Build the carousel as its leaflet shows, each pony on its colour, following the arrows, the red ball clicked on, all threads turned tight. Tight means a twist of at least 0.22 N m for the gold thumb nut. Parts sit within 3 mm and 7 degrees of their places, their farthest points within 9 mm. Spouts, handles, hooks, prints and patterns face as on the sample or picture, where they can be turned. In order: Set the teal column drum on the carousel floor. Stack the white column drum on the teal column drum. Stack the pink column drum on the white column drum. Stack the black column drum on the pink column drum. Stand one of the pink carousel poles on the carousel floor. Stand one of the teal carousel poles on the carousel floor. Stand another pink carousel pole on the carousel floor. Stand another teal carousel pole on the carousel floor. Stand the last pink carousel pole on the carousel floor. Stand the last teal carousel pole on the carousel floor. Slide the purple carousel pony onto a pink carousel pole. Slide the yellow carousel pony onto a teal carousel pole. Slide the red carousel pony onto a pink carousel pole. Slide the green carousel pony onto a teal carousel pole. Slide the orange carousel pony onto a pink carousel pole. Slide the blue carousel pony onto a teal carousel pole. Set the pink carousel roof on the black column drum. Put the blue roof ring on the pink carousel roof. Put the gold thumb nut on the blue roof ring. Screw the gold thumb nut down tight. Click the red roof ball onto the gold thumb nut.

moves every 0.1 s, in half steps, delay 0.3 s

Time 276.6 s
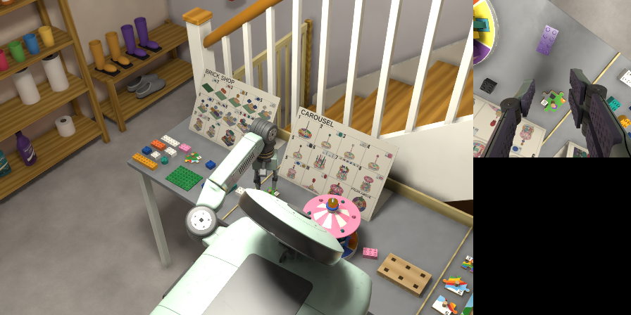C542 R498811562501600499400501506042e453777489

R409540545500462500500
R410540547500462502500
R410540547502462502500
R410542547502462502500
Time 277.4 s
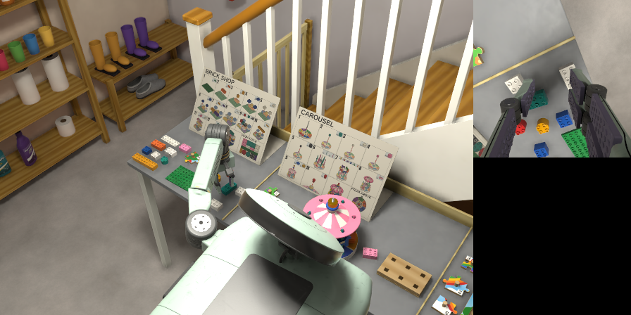C542 R459828581501600500412501452042e453786494

R456542525502488502500
R478532515
R495516507
R501506504500500502500
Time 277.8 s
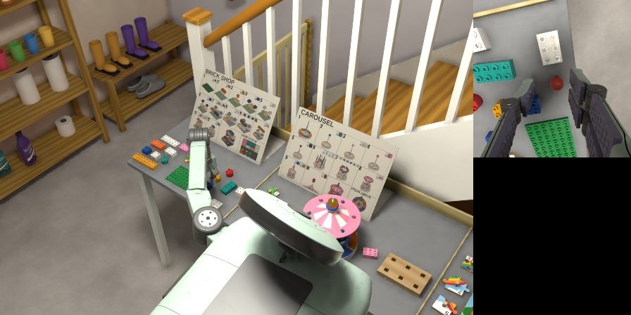C542 R443838589501600500424500435042e458791501

hold
hold
R500508500
R498518500
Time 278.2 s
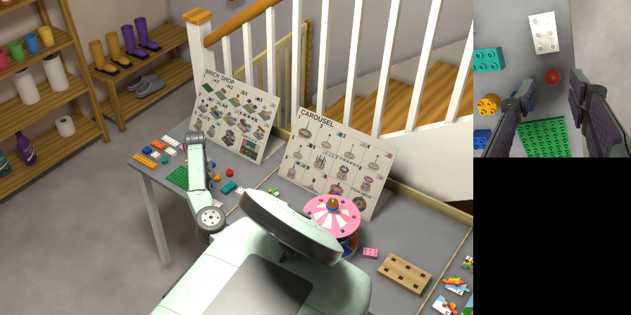C542 R442841590500600500424500435042e458792502

R498530500
R500536500500500500492
R500532500
R500522500
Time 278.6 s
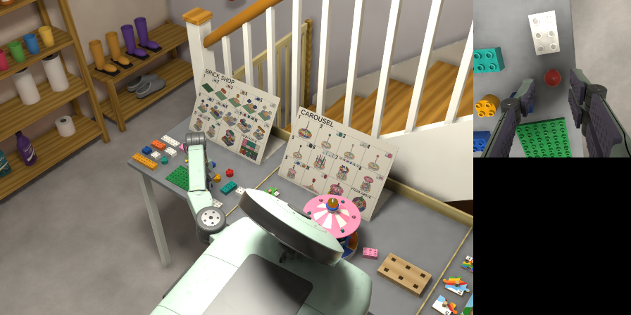C542 R442844590500600500424500435042e458794502

R500510500
hold
hold
R500500500500500500479
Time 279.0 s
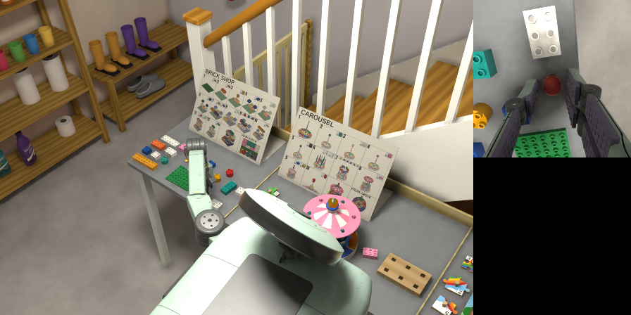C542 R442850590500600500424500435034e457796501

hold
hold
hold
hold
hold
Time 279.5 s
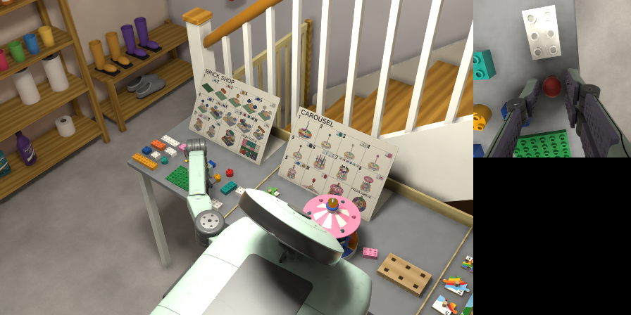C542 R442850590500600500424500435025e457796501

hold
hold
hold
hold
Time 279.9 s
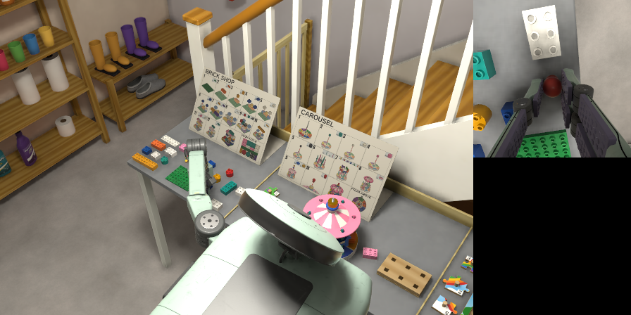C542 R442850590500600500424500435021e457796501

R500486500
R504468499
R518442500
R535426501
R560420502
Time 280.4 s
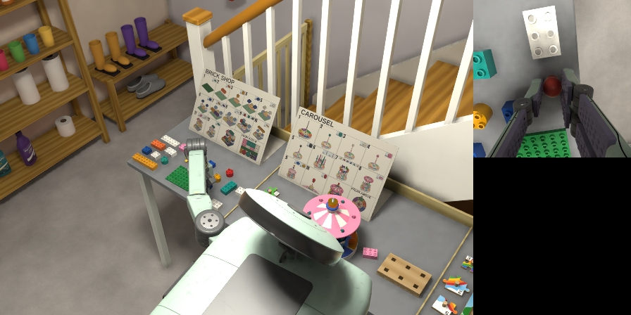C542 R442847590500600500424500435021e457795501

R580424500
R596434501
R600444502
R604452501
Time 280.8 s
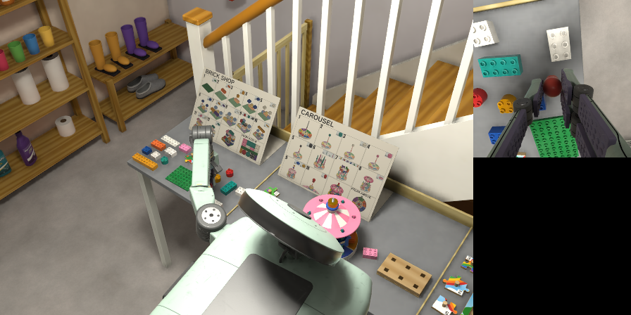C542 R453831590499600500424500435021e459787501

R608456501
R608458501
R608458499
R606460491
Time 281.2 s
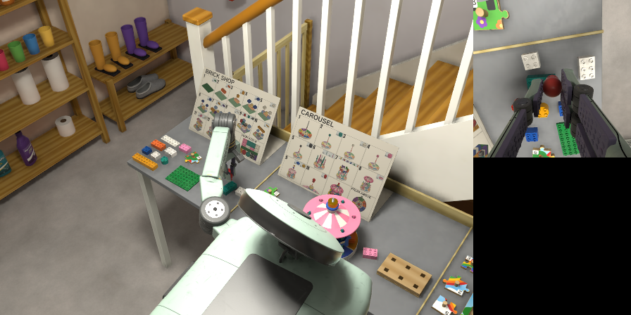C542 R475821590499600500424500435021e463781503

R607458482
R601458473
R599456466
R597456456
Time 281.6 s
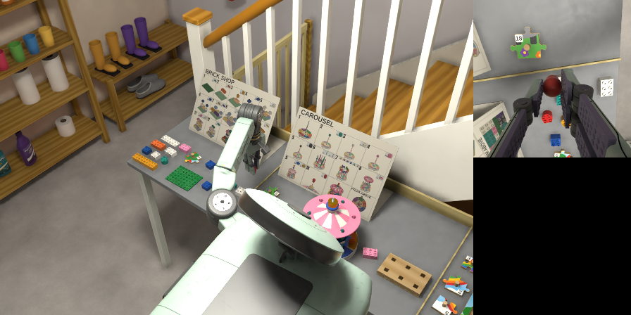C542 R497812588499600500424500435021e469776506

R589456447
R585456438
R582458430
R572460424
